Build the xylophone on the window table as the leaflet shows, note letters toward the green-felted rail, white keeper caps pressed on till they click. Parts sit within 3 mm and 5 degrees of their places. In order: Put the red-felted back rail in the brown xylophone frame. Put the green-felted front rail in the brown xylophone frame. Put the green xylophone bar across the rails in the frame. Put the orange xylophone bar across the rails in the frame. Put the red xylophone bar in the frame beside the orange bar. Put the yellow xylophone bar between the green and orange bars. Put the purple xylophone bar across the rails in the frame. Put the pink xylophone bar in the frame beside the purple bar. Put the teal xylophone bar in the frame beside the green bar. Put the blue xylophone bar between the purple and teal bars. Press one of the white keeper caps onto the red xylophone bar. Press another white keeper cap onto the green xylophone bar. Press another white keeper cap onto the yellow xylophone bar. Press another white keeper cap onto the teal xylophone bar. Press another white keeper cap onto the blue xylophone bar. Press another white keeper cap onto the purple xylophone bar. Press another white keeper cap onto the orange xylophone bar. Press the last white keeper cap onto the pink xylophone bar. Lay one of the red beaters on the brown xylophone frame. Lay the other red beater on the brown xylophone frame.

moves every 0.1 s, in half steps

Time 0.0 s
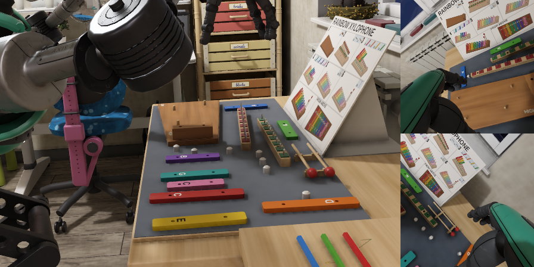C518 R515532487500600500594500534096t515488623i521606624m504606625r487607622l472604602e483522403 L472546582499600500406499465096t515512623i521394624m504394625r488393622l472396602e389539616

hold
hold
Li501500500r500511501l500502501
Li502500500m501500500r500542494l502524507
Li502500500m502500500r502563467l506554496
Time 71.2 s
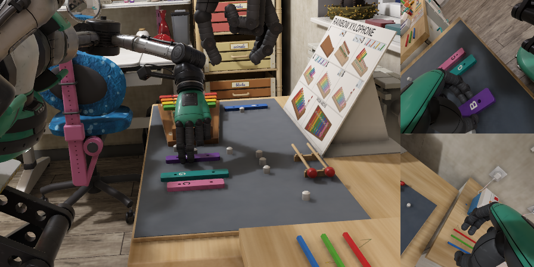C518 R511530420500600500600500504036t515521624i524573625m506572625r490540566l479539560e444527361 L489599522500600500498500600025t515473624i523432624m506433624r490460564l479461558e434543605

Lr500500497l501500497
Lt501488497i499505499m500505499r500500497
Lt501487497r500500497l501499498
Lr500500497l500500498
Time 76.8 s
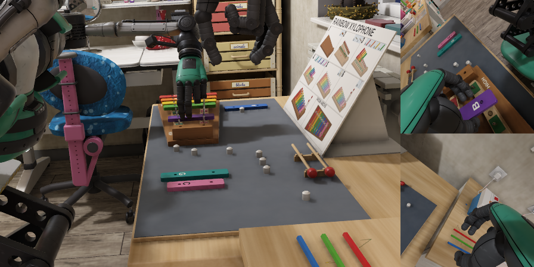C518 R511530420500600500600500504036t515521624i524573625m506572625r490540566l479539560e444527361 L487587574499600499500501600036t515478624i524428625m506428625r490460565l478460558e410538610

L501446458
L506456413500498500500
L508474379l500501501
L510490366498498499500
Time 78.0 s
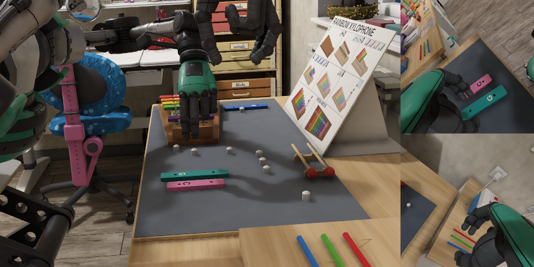C518 R511530420500600500600500504036t515521624i524573625m506572625r490540566l479539560e444527361 L492579500499600500496500600036t515479624i524428625m506427625r490460566l478461559e449541597

L507530381498498499500
L505558403498498499500
L506564442
L503552476
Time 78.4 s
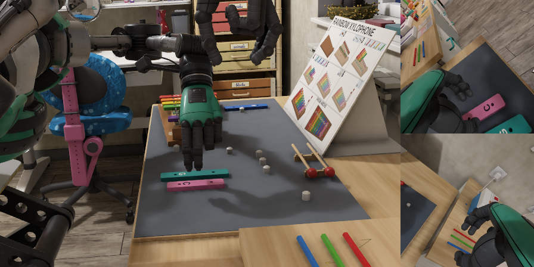C518 R511530419500600500600500504036t515521624i524573625m506572625r490540566l479539560e444527361 L494589483499600500495500600036t515479624i524428625m506427625r490460566l478461559e462545584

L501530498
L499512502
L500502500
hold
L500502500
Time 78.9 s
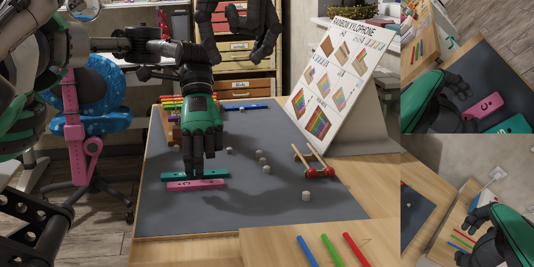C518 R511530420500600501600500504036t515521624i524573625m506572625r490540566l479539560e444527361 L494592483499600499495501600036t515479624i524428625m506427625r490460566l478461559e462546584

L500516500
L500532500t500498500i500501500m500502500
L500536500m500501500e501508498
L500528500t500493499i500503500m500503500r500500498l500500499
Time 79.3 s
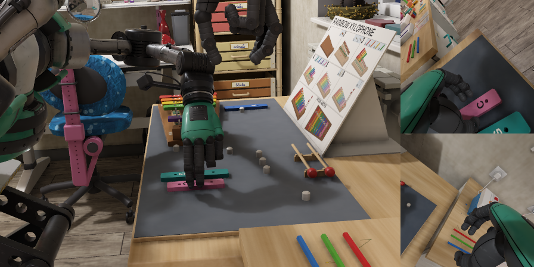C518 R511530420500600500600500504036t515521624i524573625m506572625r490540566l479539560e444527361 L494597483499600499495500600034t515477624i524429625m506429625r490460566l478461559e462548584

L500516500501500498500t499500500i500499500m500500501r499500500l501500500
Lt500496500i500502500m500503500r500500499
Lt500491498i500505499m500505498r500500497l500500498
Lt501488497i499506499m500506498l501500497
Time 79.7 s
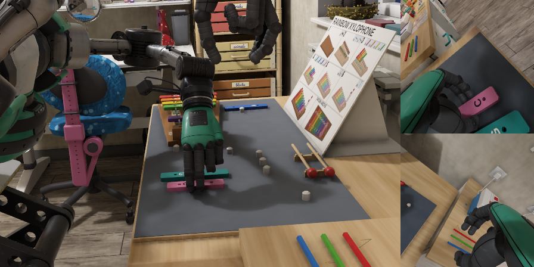C518 R510530420500600501600500504036t515521624i524573625m506572625r490540566l479539560e444527361 L494599483500600500495500600028t515474624i524431625m506432625r490460564l479461559e462548584

Lt501487497i499506499m500505499r500500497
Lr500500497l501499498
Lm500505499l500500498
Lt501489497i500505499m500506498r500500497l500500498
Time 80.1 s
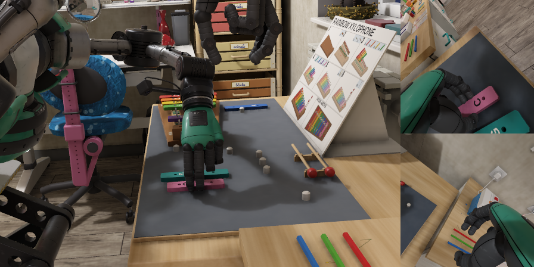C518 R511530420500600500600500504036t515521624i524573625m506572625r490540566l479539560e444527361 L494599483500600500495500600024t515472623i523433625m507433625r490460560l479461555e462548584

Lt501488497i500506499l500500498
Lr500499497l500499498
L500500500
L499482502
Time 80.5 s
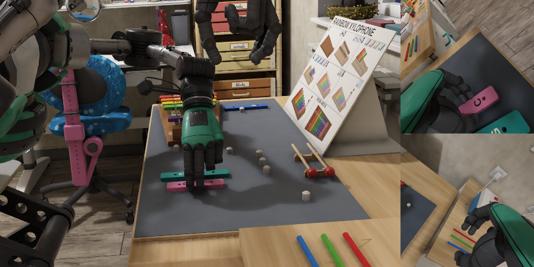C518 R511530419500600501600500504036t515521624i524573625m506572625r490540566l479539560e444527361 L494599483500600500495500600023t516472623i524433625m507434624r490459557l479460553e462548584

L500456504r499499499l500499499
L499424521
L498410544
L497424579r500499499l500499499e453468548
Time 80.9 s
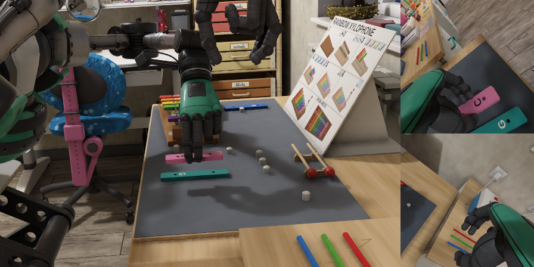C518 R511530419500600501600500504036t515521624i524573625m506572625r490540566l479539560e444527361 L494584489500600500495500600023t516472623i524433625m507434624r490458557l478459552e460544587

L495452604e431476563
L496478621
L496492625
L494498627502502501500
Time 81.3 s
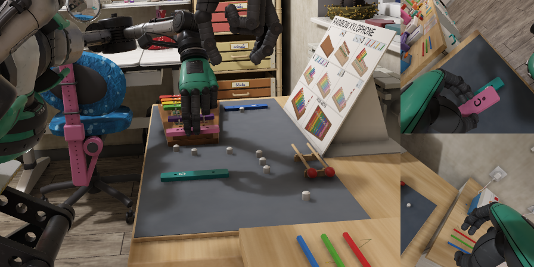C518 R511530420500600501600500504036t515521624i524573625m506572625r490540566l479539560e444527361 L493580510501600499495501600023t516472623i524433625m507434624r490458556l478458551e444541600

L494500627
L494500627
L494502627501502503500
L494500627
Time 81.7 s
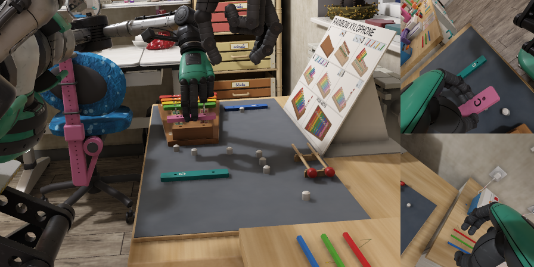C518 R511530420500600501600500504036t515521624i524573625m506572625r490540566l479539560e444527361 L491580538500600499497501600023t516472623i524433625m507434624r490458556l478458551e426540607

L496500628502502501500
L495504623
L494510613
L495522578
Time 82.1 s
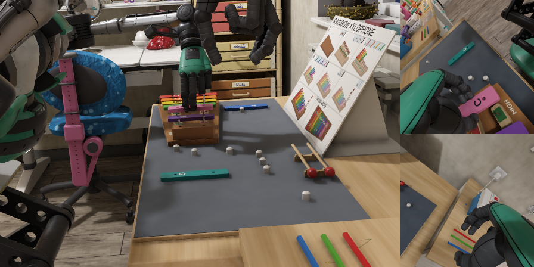C518 R511530420500600501600500504036t515521624i524573625m506572625r490540566l479539560e444527361 L490580559501600499497501600023t516472623i524433625m507434624r490458556l478458551e415538609

L500530538
L501524510
L501510503500502500500
hold
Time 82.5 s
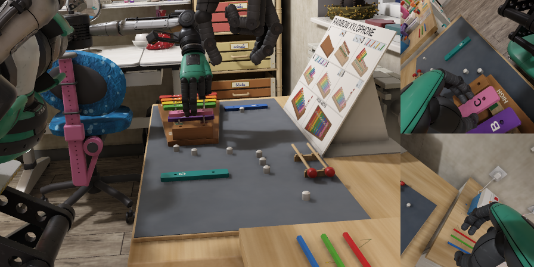C518 R511530420500600501600500504036t515521624i524573625m506572625r490540566l479539560e444527361 L490584564501600499498501600023t516472623i524433625m507434624r490458556l478458551e414538610

L498500499
hold
hold
L500502500498500503500
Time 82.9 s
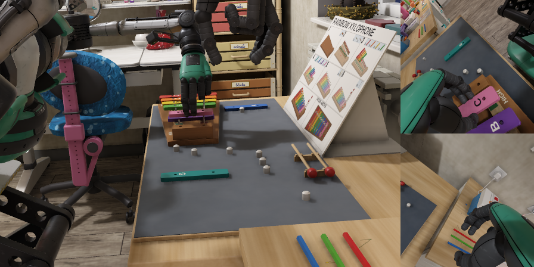C518 R511530420500600500600500504036t515521624i524573625m506572625r490540566l479539560e444527361 L490584564500600499498501600023t516472623i524433625m507434624r490458556l478458551e414538610

L500506500
L500510500
L500510500
L499510502
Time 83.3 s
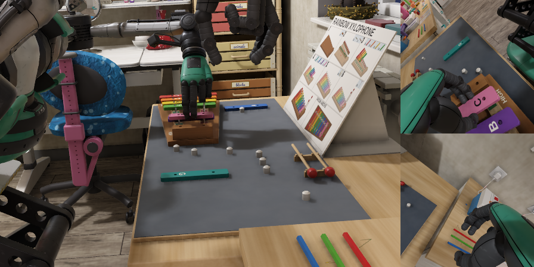C518 R511530420500600500600500504036t515521624i524573625m506572625r490540566l479539560e444527361 L490586564499600498498502600023t516472623i524433625m507434624r490458556l478458551e414539609

L499512502
L500512500
L500510500
L500506500
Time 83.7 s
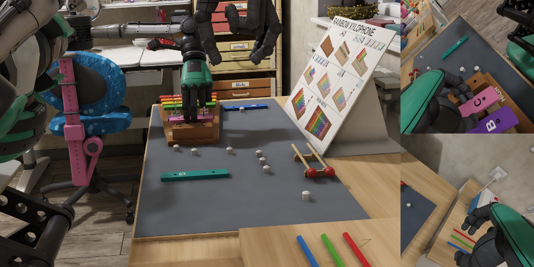C518 R511530420500600500600500504036t515521624i524573625m506572625r490540566l479539560e444527361 L490589564499600498498502600023t516472623i524433625m507434624r490458556l478458551e414539609

hold
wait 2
Lt500494499i499503499m500503499
L500496500t500499500i500501500m500501500
L500494500t500501500i500499500m500499500
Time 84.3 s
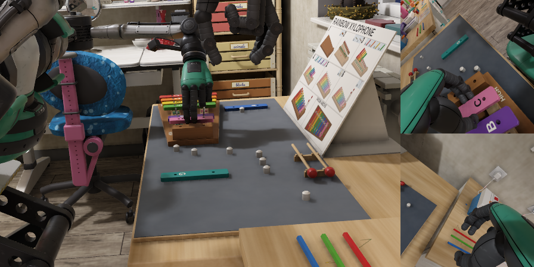C518 R511530420500600500600500504036t515521624i524573625m506572625r490540566l479539560e444527361 L490589564499600498498502600025t515473624i524433625m507433625r490458556l478458551e414539609

L500494500t500501500i500498500m500498500
Lt500502500i500497500m500497500
hold
Lt500502500i500498500m500498500r500501502l500501502
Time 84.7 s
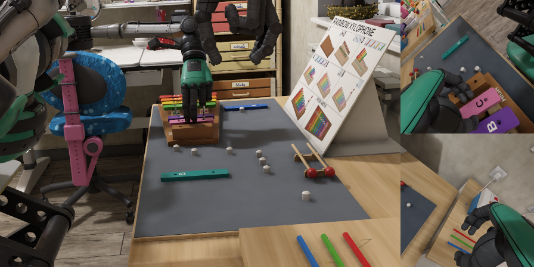C518 R511530420500600500600500504036t515521624i524573625m506572625r490540566l479539560e444527361 L491588564499600498498502600030t515475624i524430625m507430625r490458556l478458551e414539609

Lt500502500r500501504l500501503
L498494499t500502500i500498500m500498500
L497476501t500503500i500499500r500500503
L499456494r500501503l500500502
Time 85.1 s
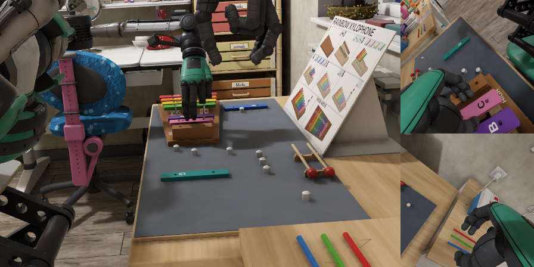C518 R511530420500600500600500504036t515521624i524573625m506572625r490540566l479539560e444527361 L490585564499600498498502600034t515477624i524428625m507428625r490459560l478459554e414539609

L501454458500498500500r500502503
L504466417m499500500r500501503l501502503
L505482389l501502503e544500495
L504492379i500499500r500500502l501501503
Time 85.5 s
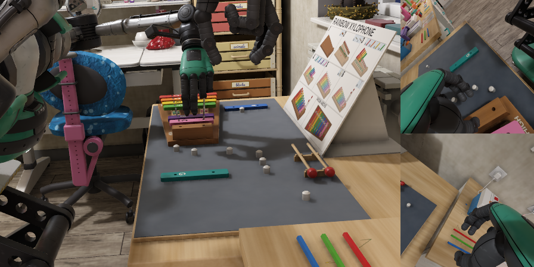C518 R511530420500600500600500504036t515521624i524573625m506572625r490540566l479539560e444527361 L491579547499600499497501600035t515478624i524428625m506428625r490460564l478461558e419539609

L503496376499498497500r500500502
L502500375
L503500376l500500501
L503500376500498500500e583504467
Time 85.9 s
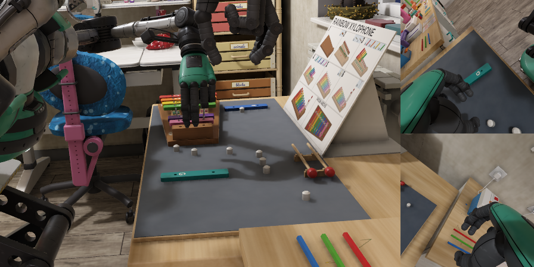C518 R511530420500600500600500504036t515521624i524573625m506572625r490540566l479539560e444527361 L492579522499600499496501600035t515478624i524427625m506428625r490460566l479461559e433541605

L503504376e589502457
L504510379e585504452
L502536397e571516453
L503558421499498497500e551522461
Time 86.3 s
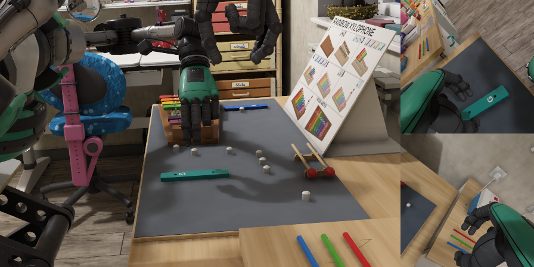C518 R511530419500600501600500504036t515521624i524573625m506572625r490540566l479539560e444527361 L493584500499600500496500600035t515478624i524427625m506428625r490460566l478461560e450542596

L500564455e527524477
L500548481e510518492
L501524498
hold
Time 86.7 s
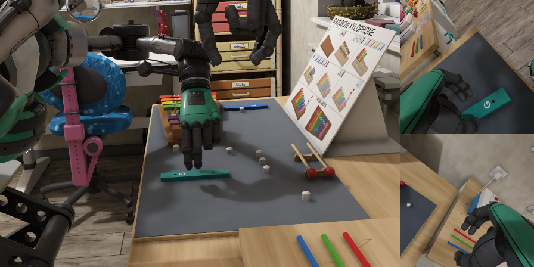C518 R511530420500600500600500504036t515521624i524573625m506572625r490540566l479539560e444527361 L493592496500600500495500600035t515478624i524427625m506428625r490460566l478461560e454545593

hold
L500500500
L500504500
L500518500
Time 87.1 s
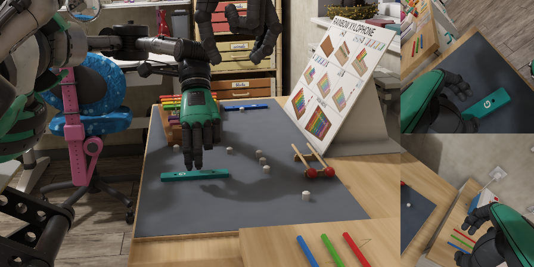C518 R511530420500600501600500504036t515521624i524573625m506572625r490540566l479539560e444527361 L493593496500600500495500600035t515478624i524427625m506428625r490460566l478461560e454546593

L500532500499502502500t500499500i500502500m500502500
L498536499i500501500m500501500
L500528500t500494500i499503500m500503500r500499499l501500498
L500514500t500501500i499500500m500499500r500499500l501500500
